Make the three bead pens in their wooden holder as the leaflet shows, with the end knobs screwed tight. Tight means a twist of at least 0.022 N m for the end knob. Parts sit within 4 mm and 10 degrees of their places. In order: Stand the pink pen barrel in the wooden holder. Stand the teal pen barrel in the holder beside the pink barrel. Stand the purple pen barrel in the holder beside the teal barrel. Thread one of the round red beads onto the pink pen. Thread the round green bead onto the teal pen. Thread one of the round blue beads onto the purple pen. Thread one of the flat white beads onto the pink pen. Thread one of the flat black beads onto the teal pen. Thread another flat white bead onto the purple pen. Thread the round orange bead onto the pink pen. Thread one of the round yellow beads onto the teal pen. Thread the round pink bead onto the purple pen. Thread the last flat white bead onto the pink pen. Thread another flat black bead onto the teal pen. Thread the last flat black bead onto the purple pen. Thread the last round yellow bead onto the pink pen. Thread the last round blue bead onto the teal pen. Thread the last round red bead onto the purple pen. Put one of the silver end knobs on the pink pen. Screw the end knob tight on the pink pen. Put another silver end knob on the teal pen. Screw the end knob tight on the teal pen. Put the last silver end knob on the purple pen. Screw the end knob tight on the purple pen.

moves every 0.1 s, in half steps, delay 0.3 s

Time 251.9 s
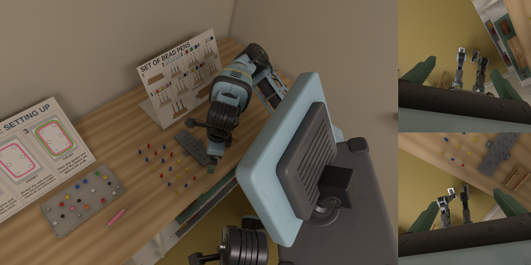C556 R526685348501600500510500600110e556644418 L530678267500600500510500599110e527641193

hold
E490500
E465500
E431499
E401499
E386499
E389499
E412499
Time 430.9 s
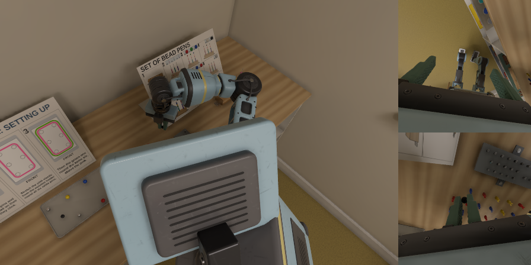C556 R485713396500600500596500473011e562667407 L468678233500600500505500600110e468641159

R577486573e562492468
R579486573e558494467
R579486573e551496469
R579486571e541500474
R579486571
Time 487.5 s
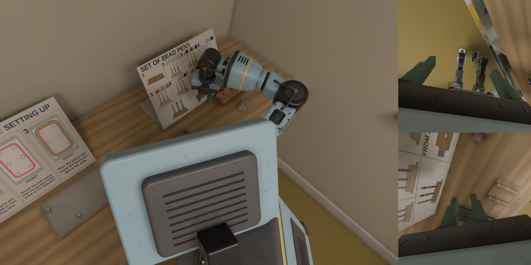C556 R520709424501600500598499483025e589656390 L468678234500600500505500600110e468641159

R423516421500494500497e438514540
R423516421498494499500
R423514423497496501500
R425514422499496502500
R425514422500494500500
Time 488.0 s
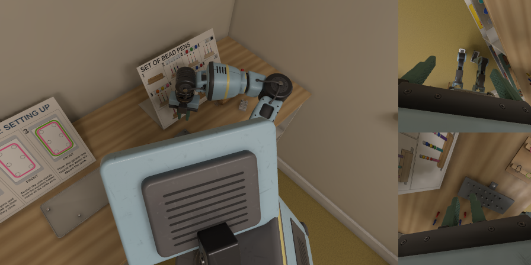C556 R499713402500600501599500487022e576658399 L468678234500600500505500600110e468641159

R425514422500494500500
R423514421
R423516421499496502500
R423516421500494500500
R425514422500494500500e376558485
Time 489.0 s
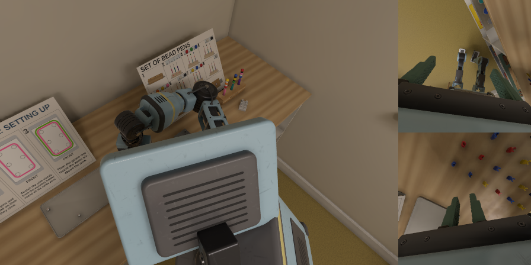C556 R458721359500600500600500497022e516683407 L468678234500600500505500600110e468641159

R425514422500496500500e412490443
R425514422499496502500e419494439
R425514422499494502500e426504433
R425514422499494502500e428506425
R426516424499496502500e437506424
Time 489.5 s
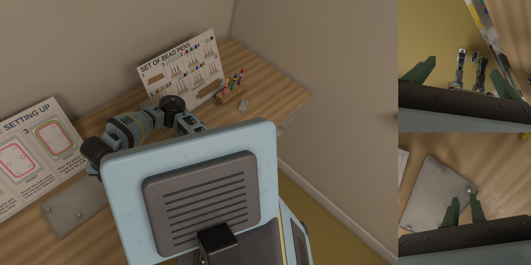C556 R437725337501600500600499501022e488687393 L468678233500600500505500600110e468641159

R431516430499496502500e445502424
R445520443499496502500
R464524462
R481520481499498502500
R492510493
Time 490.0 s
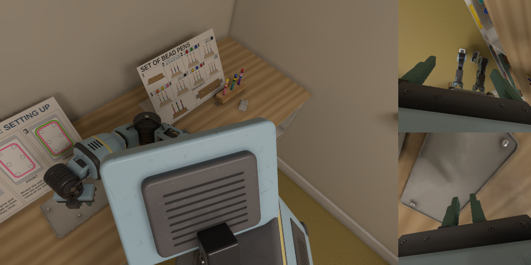C556 R417729316500600500600500505022e469688372 L468678233500600500505500600110e468641159

hold
hold
hold
R499518502
R499534502
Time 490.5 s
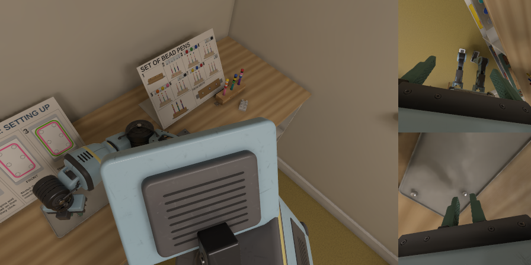C556 R412733310500600500600500507022e465689366 L468678234500600500505500600110e468641159

R499536502
R499526502
R500514500
R500504500
hold
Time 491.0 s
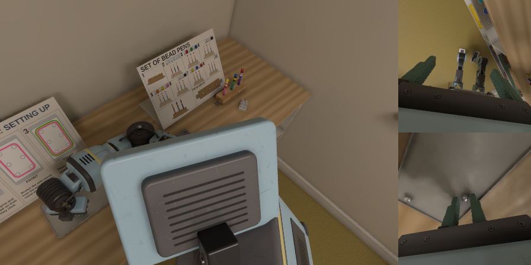C556 R412740311500600500600500507022e466692366 L468678234500600500505500600110e468641159

R500500500501500498478
hold
R500500500500500500500
hold
hold
hold
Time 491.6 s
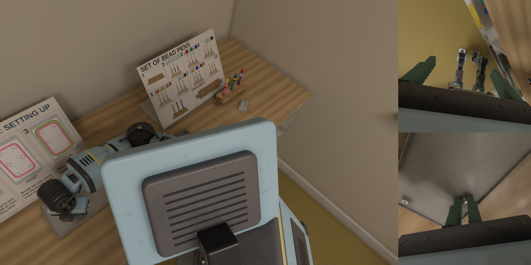C556 R412740311500600500600500507011e466693366 L468678233500600500505500600110e468641159

R502478501
R506454506
R526444530500502500500
R552450553500506500500
R567462571500506500500
R573476578499506497500
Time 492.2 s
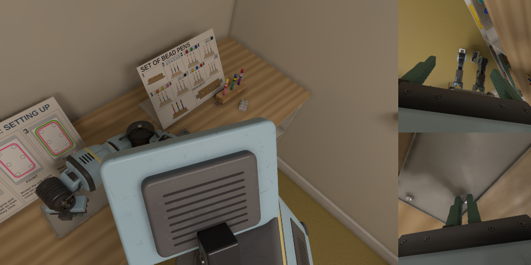C556 R412735311500600500600500507011e466690367 L468678233500600500505500600110e468641159

R575482578499506497500
R575484578
R577484579501504498500
R577482579501506498500
R574482580501506498500
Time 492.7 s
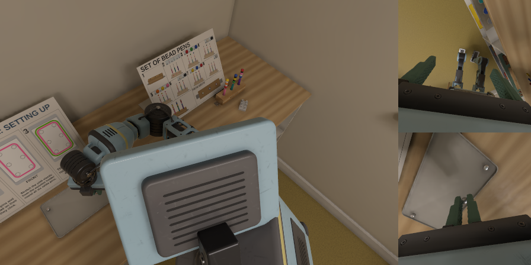C556 R429726330499600500600501501011e480687386 L468678234500600500505500600110e468641159

R574484580501506498500
R575484578500506500500
R575482578500504500500
R577482579499504497500
R575482578499506497500
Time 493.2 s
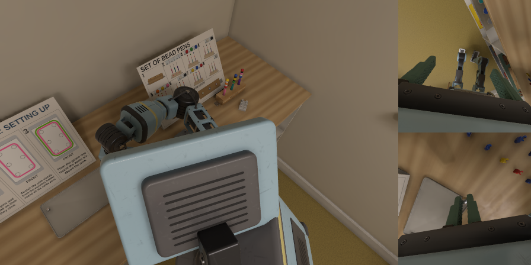C556 R450721352500600500600500497011e505683404 L468678234500600500505500600110e468641159

R575482578500506500500
R575482578500506500500
R575482578500506500500e616466489
R574482580e610476480
R574484580501504498500
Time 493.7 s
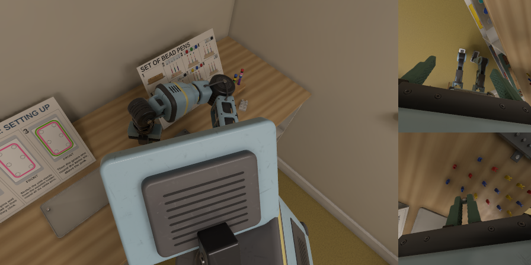C556 R470716373499600500600500492011e537673411 L468678234500600500505500600110e468641159

R575484578501506498500
R573482578500506500500
R575482578500506500500e575490464
R575482578501506498500e564496467
R575482578501506498500e555496468
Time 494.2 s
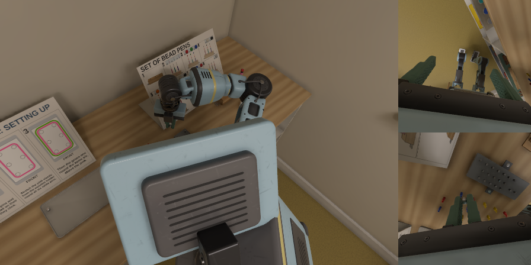C556 R490711395500600500599500487011e567665405 L468678234500600500505500600110e468641159

R575482578501506498500e548496470
R575484578502506501500e539496473
R573484578502504501500e531496477
R573482578501504498500e523498482
R575482578501506498500
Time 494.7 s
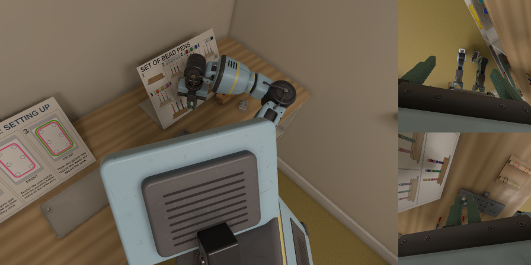C556 R511706417500600499598500481011e585663396 L468678233500600500505500600110e468641159

R574482580500506500500
R573484578500506500500e502482494
R571484577503506499500e497470495
R568486574503504499500
R562490565503504499500
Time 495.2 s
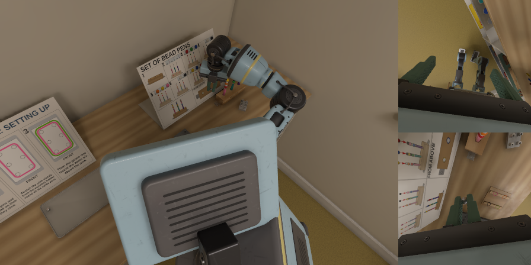C556 R533701441499600499597500476011e590661391 L468678233500600500505500600110e468641159

R543506546
R523518527500502500500
R506516513
R501506504
R500500500
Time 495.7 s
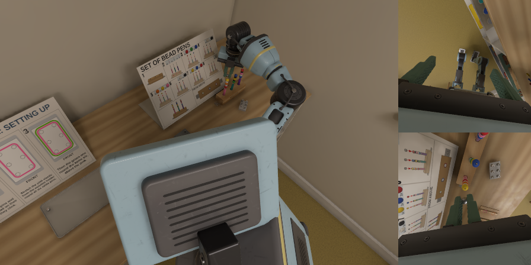C556 R549700457500600500596500473011e588659392 L468678234500600500505500600110e468641159

hold
hold
R500504500
R499508502
R499510502
R500508500
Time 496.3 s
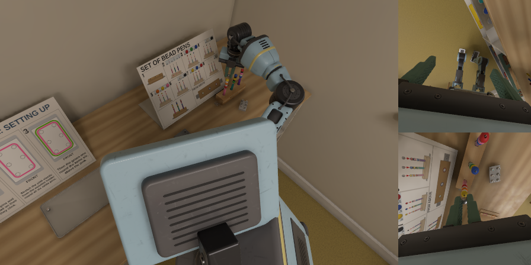C556 R549701458500600500596500472011e588659392 L468678233500600500505500600110e468641159

R500508500
R500506500
R500506500
R500506500
hold
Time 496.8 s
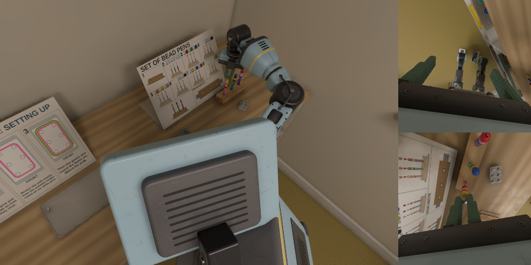C556 R549703458500600500596500472011e588660392 L468678233500600500505500600110e468641159

hold
R500496500
R500492500
hold
hold
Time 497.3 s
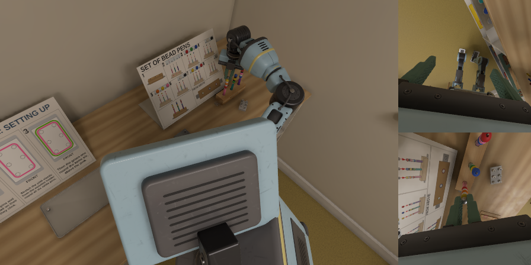C556 R549704458500600500596500472011e588660392 L468678233500600500505500600110e468641159

hold
R500504500
R501508498500508500500
R501506498500544500500e503502499
R498502499500582500500
R498500499500600500500e497492501
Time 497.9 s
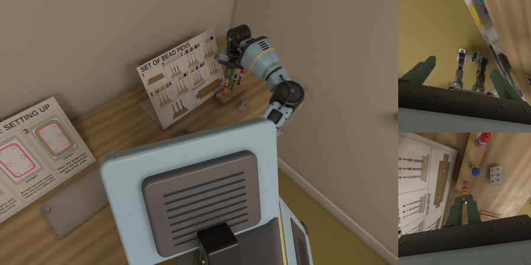C556 R549703458500600500596500472011e588659392 L468678234500600500505500600110e468641159

R500500500500602500500
R500500500499602502500e501492498
R500500500499604502500
R500500500500604500500e498490499
R500500500498602499500
